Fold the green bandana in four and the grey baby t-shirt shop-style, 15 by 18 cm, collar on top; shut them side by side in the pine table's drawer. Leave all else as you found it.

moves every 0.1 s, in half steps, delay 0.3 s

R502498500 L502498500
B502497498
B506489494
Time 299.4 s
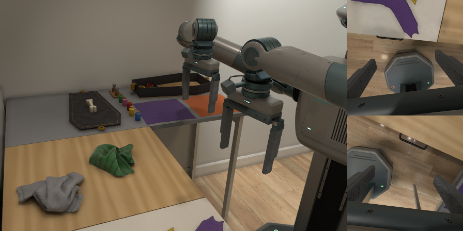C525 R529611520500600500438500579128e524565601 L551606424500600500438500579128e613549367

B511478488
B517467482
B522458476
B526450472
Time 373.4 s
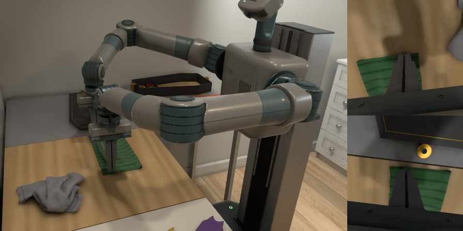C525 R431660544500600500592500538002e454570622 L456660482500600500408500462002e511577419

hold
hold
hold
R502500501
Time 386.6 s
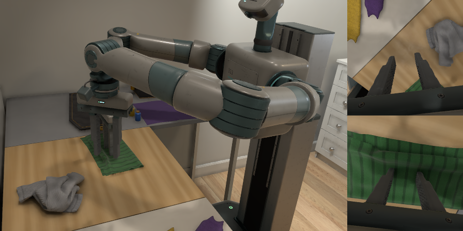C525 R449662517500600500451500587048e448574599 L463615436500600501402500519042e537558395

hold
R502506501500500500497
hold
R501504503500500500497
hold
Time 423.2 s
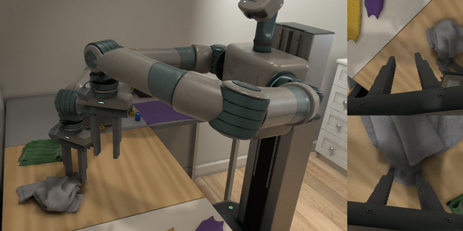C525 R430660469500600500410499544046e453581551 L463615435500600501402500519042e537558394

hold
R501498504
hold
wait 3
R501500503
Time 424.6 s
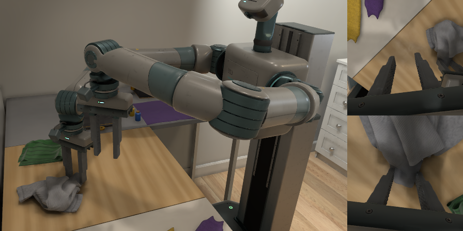C525 R430661469500600500410500544046e453582551 L463615436500600501402500519042e537558395

hold
R501506503500500500497
hold
R503508503500500500497
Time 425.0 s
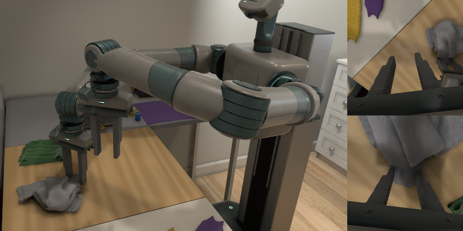C525 R430661469500600500410500544046e453583551 L463615436500600501402500519042e537558395

R501508504500500500497
R501506504
R501506504502500501497
hold
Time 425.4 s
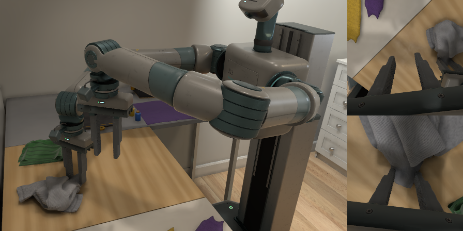C525 R430661469500600499410500544041e453583551 L463615436500600501402500519042e537558395

R501506504502500501497
hold
R501508504500500500497
hold
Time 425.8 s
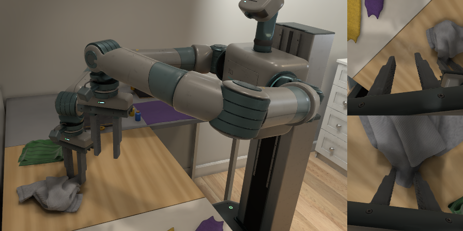C525 R430661469500600500410500544036e453583551 L463615436500600501402500519042e537558395

R501506504500500500497
hold
R501506504502500501497
hold
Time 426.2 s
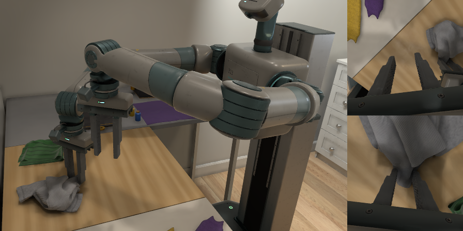C525 R430661469500600499410500544031e453583551 L463615436500600501402500519042e537558395

R501508503502500501497
hold
R501506504499500502497
hold
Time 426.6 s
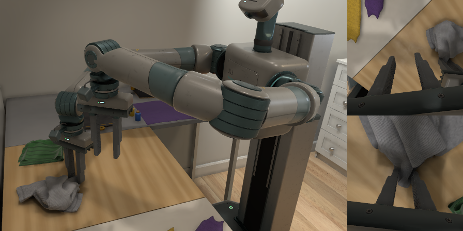C525 R430661469500600500410500544026e453583551 L463615436500600501402500519042e537558395

R499506504500500500497
hold
R499508504502500501497
hold
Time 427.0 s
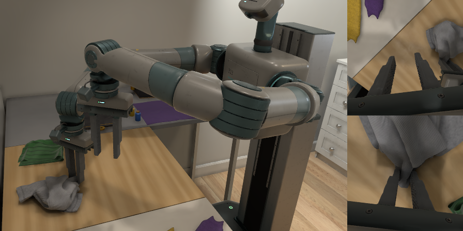C525 R430661469500600499410500544021e452583552 L463615436500600501402500519042e537558395

R501506503502500501497
hold
R501508503500500500497
hold
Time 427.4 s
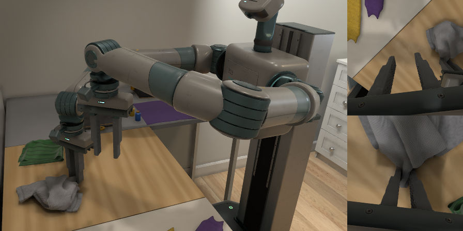C525 R430661469500600500410500544017e453583551 L463615436500600501402500519042e537558395

R501506504500500500497
hold
R501506504500500500497
hold
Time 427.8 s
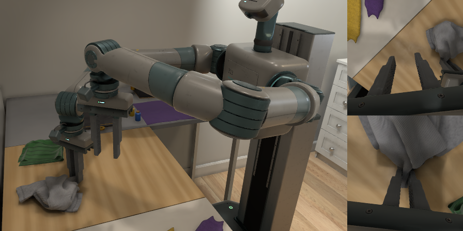C525 R430661469500600500410500544013e453583551 L463615436500600501402500519042e537558395

R501508504500500500497
hold
R501506504502500501497
hold
hold
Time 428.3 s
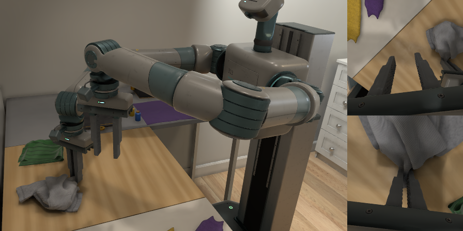C525 R430661469500600499410500544009e453583551 L463615436500600501402500519042e537558395

hold
R501508504
R499508504500500500507
hold
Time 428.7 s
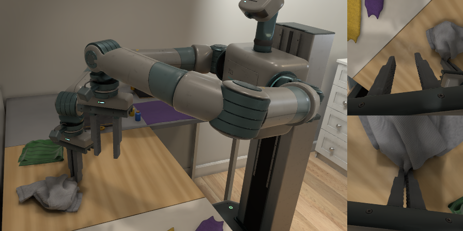C525 R430661469500600500410500544006e453583551 L463615436500600501402500519042e537558395

hold
R501506504
hold
R501508504
hold
hold
R501506504
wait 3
R504488508500502500490
R506476515
R512454527502504501500
R521436539
R530430555500506500500
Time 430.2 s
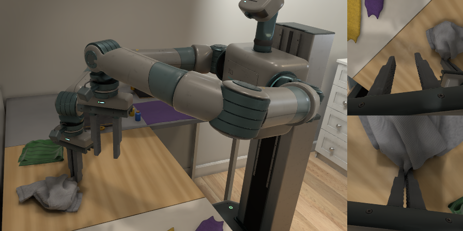C525 R431660470500600500410500544005e452582552 L463615435500600501402500519042e537558395

R537436565500508500500
R542450575501508498500
R545458581501508498500
R546468581501508498500
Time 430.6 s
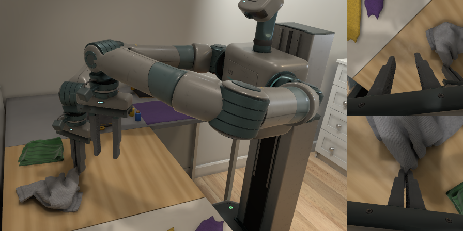C525 R434651477499600500412499547005e450576561 L463615436500600501402500519042e537558395

R548472584501508498500
R550478584501508498500
R551484587501508498500
R551492587501508498500e499490578
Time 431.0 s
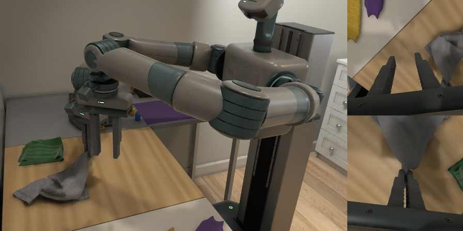C525 R440645488499600500414499550005e448572574 L463615436500600501402500519042e537558395

R553498588501508498500
R553506586501508498500
R553510586500508500500
R552516583500510500500
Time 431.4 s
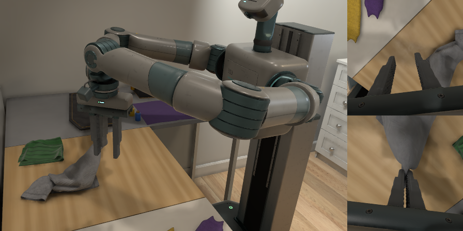C525 R448643501499600500416500554005e448569588 L463615436500600501402500519042e537558395

R552522583502510501500
R553528581503510499500
R552532577501508498500e509518560
R543530565501506498500e509514554
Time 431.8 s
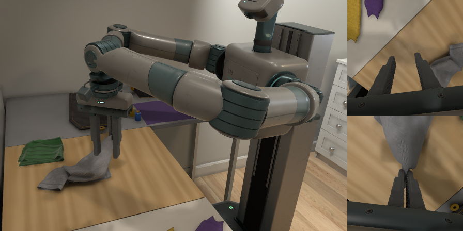C525 R456645514499600500418500558005e449570600 L463615436500600501402500519042e537558395

R533526551
R523516533501504498500
R511508516
hold
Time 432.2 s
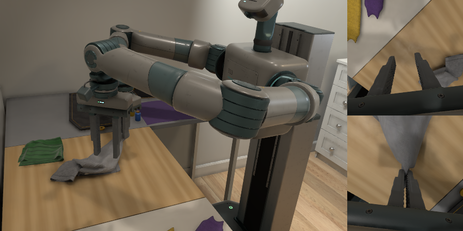C525 R464651527500600500421500561005e450572610 L463615436500600501402500519042e537558395

hold
hold
hold
hold
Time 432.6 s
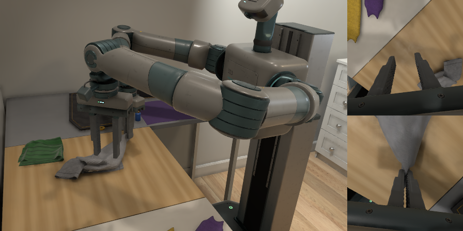C525 R465652529500600500422500562005e451573611 L463615436500600501402500519042e537558395

R503498499
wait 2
R503498499
R501490496
R498474489499502502500
R493448477499504502500
R491422465500506500500
R489402456500506500500
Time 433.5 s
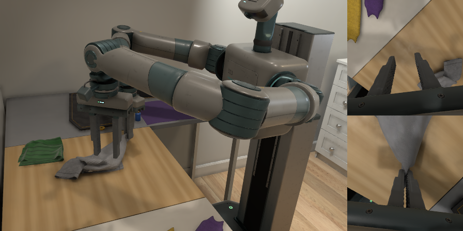C525 R465650528500600500422500562005e451573611 L463615436500600500402500519042e537558395

R486392453500508500500e502438456
R486388453499508502500e505436455
R484388454497508501500e507436460
R484388454496510501500e508444463
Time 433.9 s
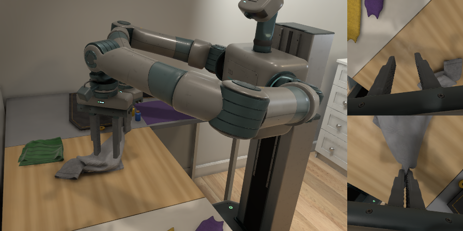C525 R463636521500600500424500565005e451565606 L463615436500600500402500519042e537558395

R483388452493510502500e512442466
R481388451490512503500
R481388451490512503500
R481388451490512503500
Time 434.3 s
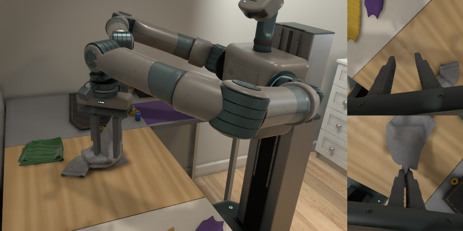C525 R460620514499600499427500568005e452555600 L463615436500600500402500519042e537558395

R480388453490514503500
R482386458490514503500
R485382463490514503500e522444474
R489380471488512504500e524442479
